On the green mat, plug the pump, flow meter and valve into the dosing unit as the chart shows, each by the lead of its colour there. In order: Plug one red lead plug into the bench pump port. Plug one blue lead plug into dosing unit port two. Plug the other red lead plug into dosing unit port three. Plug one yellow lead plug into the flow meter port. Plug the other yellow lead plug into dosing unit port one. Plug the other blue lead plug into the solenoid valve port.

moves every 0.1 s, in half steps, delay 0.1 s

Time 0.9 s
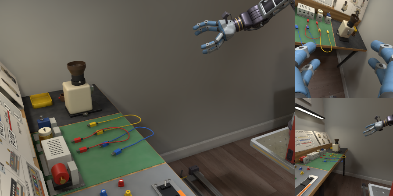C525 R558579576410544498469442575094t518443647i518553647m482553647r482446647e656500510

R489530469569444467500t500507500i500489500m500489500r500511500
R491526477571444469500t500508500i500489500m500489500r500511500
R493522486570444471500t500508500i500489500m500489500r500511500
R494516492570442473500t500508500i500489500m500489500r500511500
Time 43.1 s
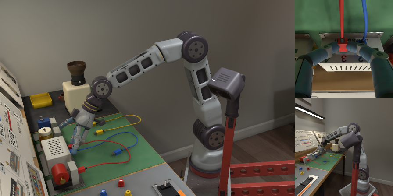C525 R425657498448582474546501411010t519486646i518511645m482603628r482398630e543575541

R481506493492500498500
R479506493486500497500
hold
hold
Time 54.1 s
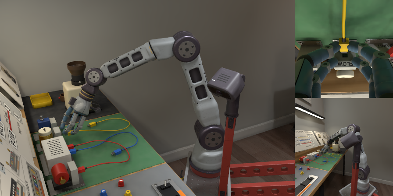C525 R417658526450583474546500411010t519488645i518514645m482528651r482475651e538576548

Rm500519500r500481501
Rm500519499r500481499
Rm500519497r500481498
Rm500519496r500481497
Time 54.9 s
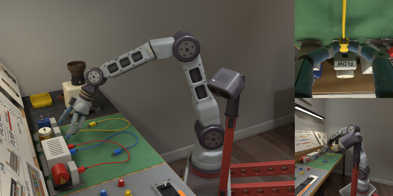C525 R417658526450583474546500411010t519488645i518514645m482572646r482431647e538576548

Rm500518491r500482491
Rm500517490r500483490
Rm500516489r500484490
Rm500512492
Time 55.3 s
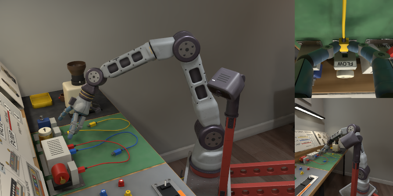C525 R417658526450583474546500411010t519488645i518514645m482591637r482410637e538576548

Rm500508494r500492494
Rm500505496r500493495
hold
hold
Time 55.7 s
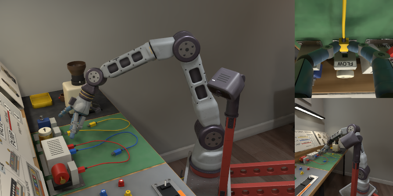C525 R417658526450583474546500411010t519488645i518514645m482603629r482397629e538576548

R493498494
R486496489500500502500
R482496488
R483498492
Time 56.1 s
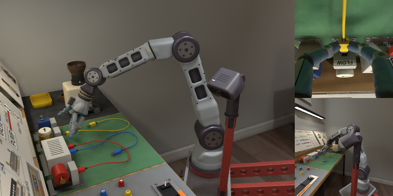C525 R415657524449582474546500411010t519488645i518514645m482604628r482397629e537576547

R483502492
R485502492
R485502492
R483502492
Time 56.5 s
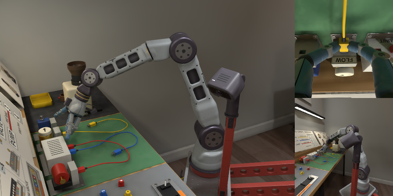C525 R413657523450582474546500411010t519488645i518514645m482604628r482397629e534577547

R481504492
R481504492
R483504492
hold
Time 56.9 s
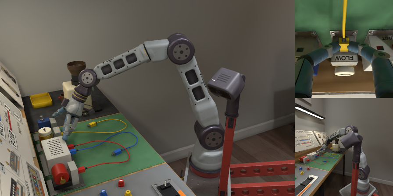C525 R411657522450583474546500411010t519488645i518514645m482604628r482397629e532578546

hold
R496502499
R502500500
R502500500
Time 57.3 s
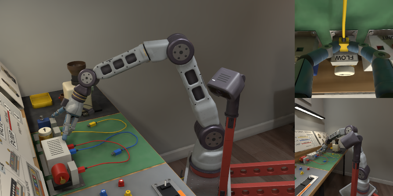C525 R411657522450583474546500411010t519487645i518513645m482604628r482397629e533578546

hold
hold
Rt500492499i500499497r500499499
Rt500484499i500507498
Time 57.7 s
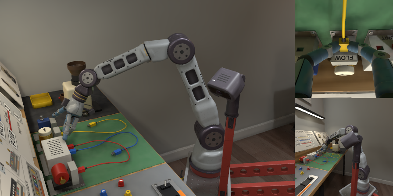C525 R411657522450582474546500411012t519486645i518513645m482604628r482397629e533578546

Rt500485498
Rt500489500i500509499
Rt500501502i500508502
Rt500506502i500504503
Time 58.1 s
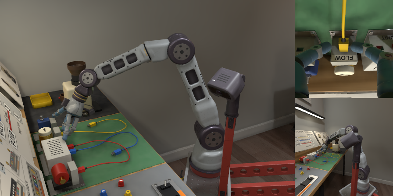C525 R411657522449582474546500411035t519471645i518522643m482604628r482397629e533578546

Rt499507501i500501503
hold
Rt500503500
Rt500502499
hold
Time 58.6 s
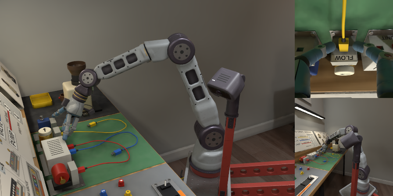C525 R411657522449582474546500411029t519479646i518524646m482604628r482397629e533578546

hold
R503476503t500466502m500467519r500533518
R510454509t500470502m500463519r500536518
R523454524500496500500t500482500m500466513r500533512
R532476540500494500500t500498499m500481503r500518503
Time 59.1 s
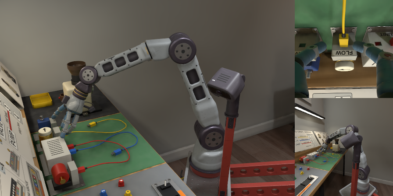C525 R412651523449582474546500411056t519452647i518524646m482574645r482427646e537576547

R539492552500492500500m500488500r500512500
R541498555500492500500t500501500m500490500r500510500
R541502555500490500500t500504500m500490500r500511500
R539502552500492500500t500507499m500489500r500511500
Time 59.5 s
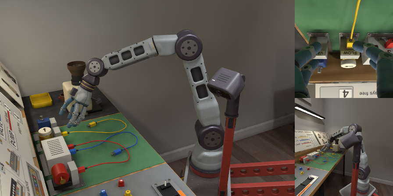C525 R420650533451582471551500414054t519453647i518524646m482556646r482444646e544574551

R539502554500492500500t500508499m500489500r500511500
R541498555500492500500t500508500m500489500r500511500
R541500555500490498500t500509500m500489500r500511500
R539502552500490498500t500510500m500488500r500511500
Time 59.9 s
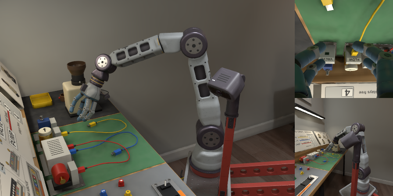C525 R427650543452582468556500417046t518462646i518524646m482545646r482455646e548573552

R539512552500492500500t500510500m500488500r500512500
R537518552500494500500t500504500m500488500r500512500
R533522545500494500500t500504500m500490500r500510500
R524520536500494500500t500503500m500495500r500505500
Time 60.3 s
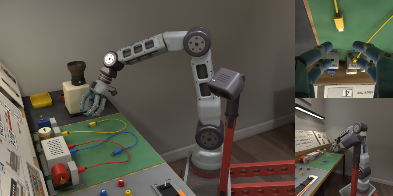C525 R436652555454582465561500421035t518473646i518524646m482529647r482471647e552572555

R516512520t500501500i500499500m500499500r500501500
R506504508t500505499i500491498m500492498r500508498
Rt500501500i500501500m500499500r500501500
Rt500503499i500497499m500496499r500505499
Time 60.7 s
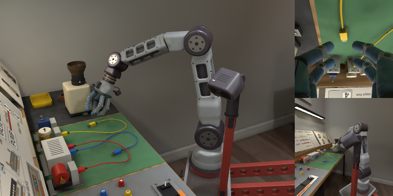C525 R439654559455582464563500422030t518476646i518521646m482524646r482476646e553572555

R498504500t500498501i500505501m500502501r500498501
R491514494
R486528489
R483538486500502500500
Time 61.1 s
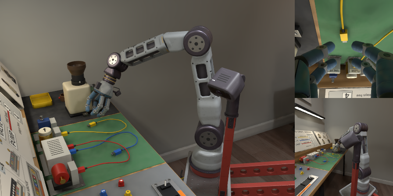C525 R438656558455582464563500422031t518476647i518523646m482523646r482477646e551573555

R483540486
R488534489500502500500
R495526497
R498514500
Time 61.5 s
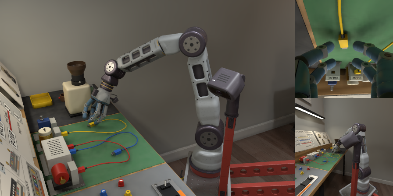C525 R435663556455582464562500421032t518476647i518524646m482524646r482476647e547573556

hold
R500500500
hold
Rt500502500i500499500m500499500r500502500
Rt500505500i500496500m500495500r500505500
R499500498t500505500
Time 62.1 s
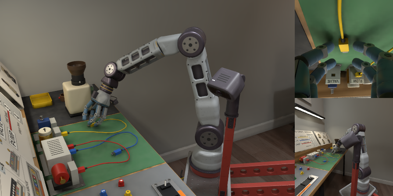C525 R435665556455582465562500421031t518477647i518523646m482523646r482477647e547573556

Rt500505500i500496500m500495500r500505500
Rt500505500i500496500m500495500r500505500
Rt500505500i500496500m500495500r500505500
Rt500505500i500496500m500495500r500505500
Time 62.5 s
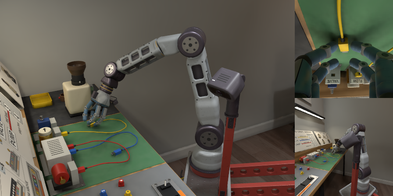C525 R435665555455582465562500421019t518484647i518518646m482517647r482483647e546574556

Rt500505500i500496500m500495500r500505500
Rt500500499i500501500m500495500r500505500
Rt500500499i500501500m500495500r500505500
Rm500495500r500505500
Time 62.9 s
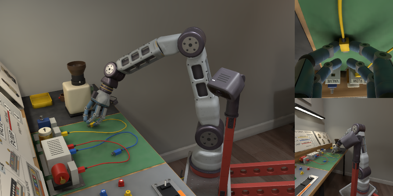C525 R435665555455582465562500421016t518486647i518518647m482511647r482489647e546574556

Rm500495500r500505500
Ri500499500m500499500r500501500
Rt500512495i500482493m500484491r500516491
Rt500523488i500466482m500469479r500531479
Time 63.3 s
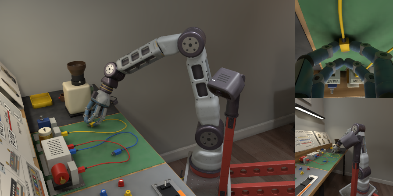C525 R435665555455582465562500421015t518486646i518517647m482507647r482493647e546574556

Rt500530482i500458472m500461469r500539469
R500496500m500462471r500538471
R502478500i500460473
R500456498500502500500
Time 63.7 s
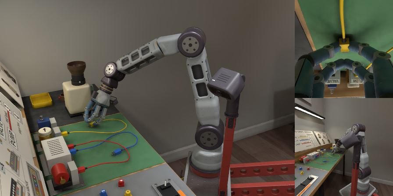C525 R435664555455582465562500421010t519489645i518515646m482505645r482495645e547573556

R502438482500504500500
R505434460500506500500
R511454429500508500500
R510482406500508500500
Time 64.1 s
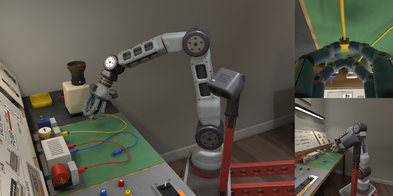C525 R435654552454582466560500420010t519489645i518515646m482505645r482495645e552572554

R511500392500508500500
R513502390500508500500
R513500390500508500500
R513500392500506500500
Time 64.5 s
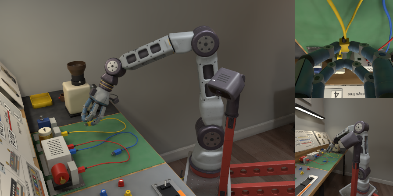C525 R437651531452582469555500416010t519489645i518515646m482505645r482495645e558571550

R513500392498506500500
R513500392498508500500
R513500390498508500500
R511502392500508500500
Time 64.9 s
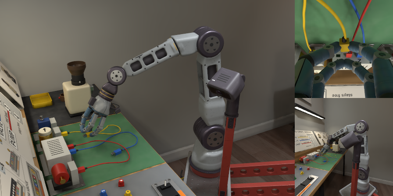C525 R441651506450582472549500413010t519489645i518515646m482505645r482495645e559571546

R502510404500506500500
R492520422498504500500
R481530450498502500500
R477530474
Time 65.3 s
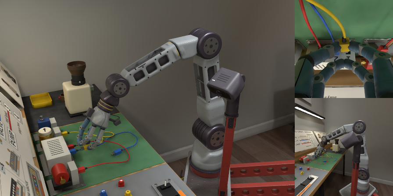C525 R440654488449582474546500411010t519489645i518515646m482505645r482495645e553572541

R483520492
hold
R500500500
hold
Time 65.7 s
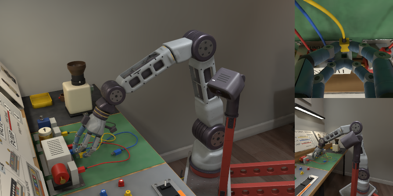C525 R438658486449582474546500411010t519489645i518515646m482505645r482495645e550573540

Rm500480488r500520488
Rm500510501r500491501
Rm500516505r500484505
Rm500518505r500482505
Rm500518504r500482504
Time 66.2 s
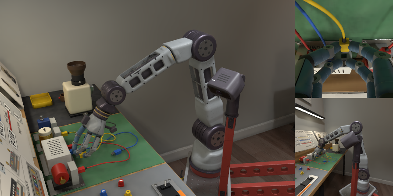C525 R438658486449582474546500411010t519489645i518515646m482515648r482485648e550573540

Rm500519503r500481503
Rm500519502r500481502
Rm500519500r500481500
Rm500519499r500481499
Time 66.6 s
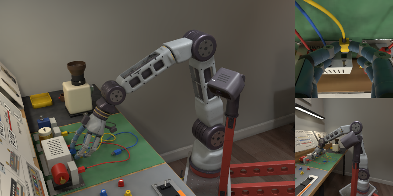C525 R438658486449582474546500411010t519489645i518515646m482540651r482460651e550573540

Rm500519498r500481498
Rm500519497r500481497
Rm500519495r500481495
hold
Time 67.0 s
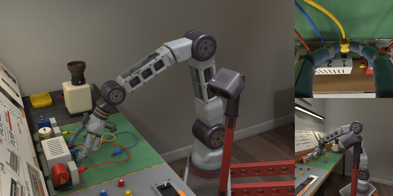C525 R438658486449582474546500411010t519489645i518515646m482561649r482440649e550573540

Rm500508499r500492499
Rm500510497r500490497
Rm500517492r500483492
Rm500518491r500482491
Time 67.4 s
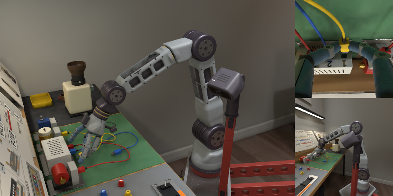C525 R438658486449582474546500411010t519489645i518515646m482578644r482422644e550573540

Rm500517490r500483490
Rm500512492r500488492
Rm500510494r500491494
Rm500506496r500494496
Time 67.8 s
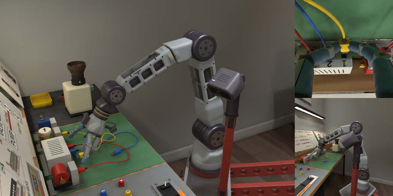C525 R438658486449582474546500411010t519489645i518515646m482595634r482406634e550573540

Rm500506496r500496498
hold
hold
R490498498498504500500
R481496495496506499500
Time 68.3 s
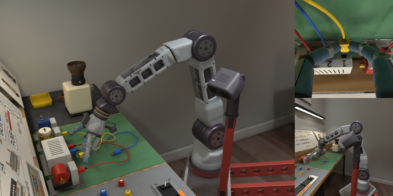C525 R437657486449582474545500411010t519489645i518515645m482603629r482400631e550573540

R477496495497504497500
R479498493498502500500
R482500490502502500500
R484502490503500503500
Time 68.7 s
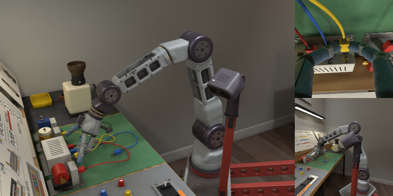C525 R433657484449582474543498410010t519489645i518515645m482603629r482400631e546574538

R484502490
R484504490501500502500
R484504490507500504500
R484502490511500507500
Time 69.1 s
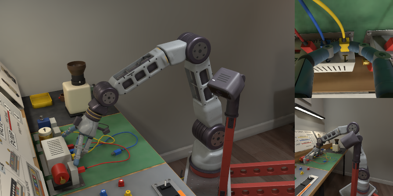C525 R431657483448582477543502410010t519489645i518515645m482603629r482400631e544575537

R486502491509500506500
hold
Rm500504496r500496497
hold
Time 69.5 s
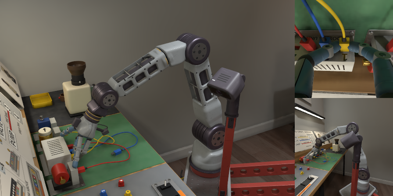C525 R430657482447582479543506410010t519489645i518514645m482604628r482399630e544575536

R493502496
R496498499
R500496500m500499501
R502496500m500498502
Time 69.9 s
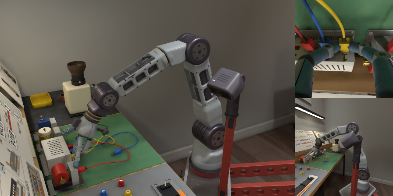C525 R430657482447582480543506410010t519488646i518514645m482607625r482396628e544575536

R500496500
hold
hold
Rt500494500i500499497m500498501
Rt500491500i500507498
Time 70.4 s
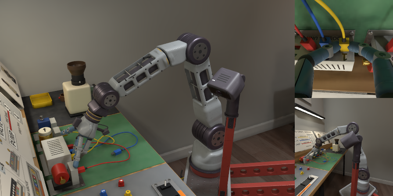C525 R430657482446582480543506410012t519487646i518515645m482604627r482396628e544575536

Rt500489500i500507498
Rt500491500i500509499
Rt500496500i500507501
Rt500503500i500503502
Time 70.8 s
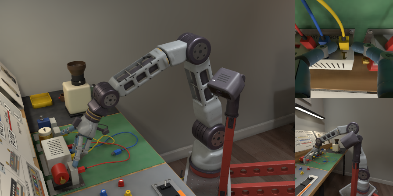C525 R430656482446582480543506410027t519481644i518524643m482602628r482396628e544575536

Rt500509499i500500502
Rt500508499
hold
Rt500504499
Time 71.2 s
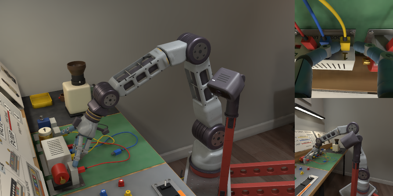C525 R430657483446582480543506410020t519488644i518524645m482602628r482396628e544575536

Rt500504499
Rt500504499
R502498500
R502484500
R504470501
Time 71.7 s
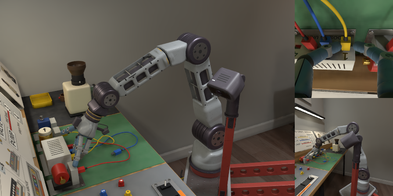C525 R430656483446582480543506410019t519489644i518524645m482602628r482396628e545575536

R506464501
R506472501i500499501
R502482500
Ri500499501
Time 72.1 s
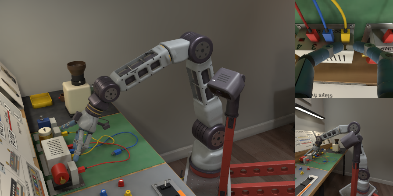C525 R431650483446582480543506410016t519492643i518524646m482602628r482396628e547574537

hold
hold
R518500510500496500500t499484504i500501500m500468518r500533518
R537500519498492500500m500465518r500537518
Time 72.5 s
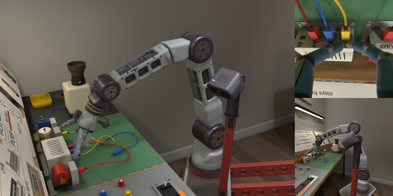C525 R431649483446582480543506410015t519492643i518523646m482602628r482396628e547574537

R549498526499488498500m500467514r500533513
R553500529499486498500m500480504r500518503
R555500529499484498500m500486501r500512501
R557500530499484498500m500488500r500511500
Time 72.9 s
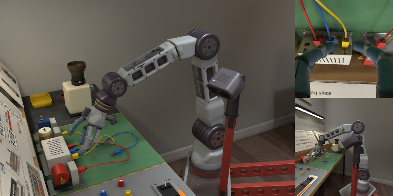C525 R440649488448582475550505413032t518477647i518524646m482565647r482435646e555572542

R555500529499486498500m500489500r500511500
R557498530499486498500m500489500r500511500
R555500529499486498500m500489500r500511500
R555500529499486498500m500489500r500512500
